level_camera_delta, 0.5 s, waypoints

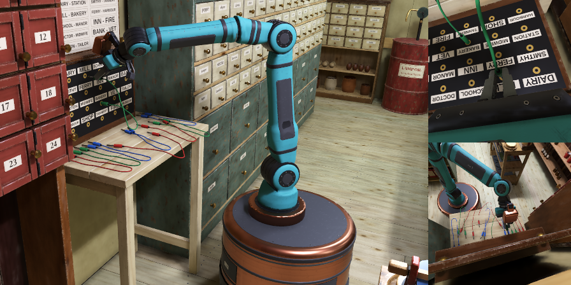R -419 404 1685, -70 64 31, -41 0 -91, 12. Camera 678, 1 36 93, 100 -4 0

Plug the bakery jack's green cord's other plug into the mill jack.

R471499512500500500488
